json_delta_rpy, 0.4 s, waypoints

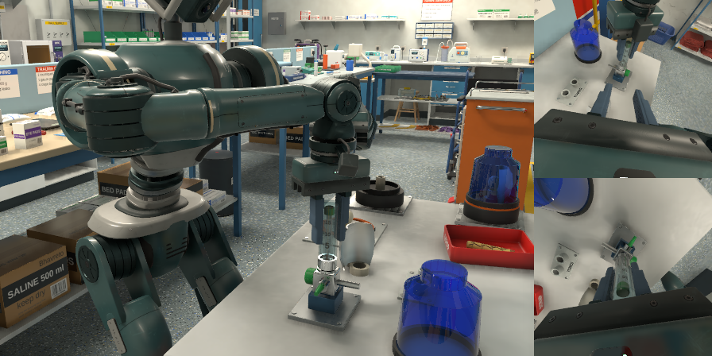R 482 -99 131, -1 0 -100, -50 -87 0, 29. L 402 46 200, 38 -72 -58, -88 -47 0, 38. Base. Camera 875 -748 433, -60 75 -27, 78 62 0

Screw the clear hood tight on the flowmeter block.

{"right": {"position": {"x": 0.5, "y": -0.2, "z": 0.3}, "rotation": {"roll": -0.2, "pitch": -0.5, "yaw": -47.5}, "grip": 0.17}, "left": {"position": {"x": 0.3, "y": 0.3, "z": -0.2}, "rotation": {"roll": -0.2, "pitch": -0.3, "yaw": -0.1}}, "base": {"forward": 0.0, "left": 0.5, "turn_left": 0.0}}
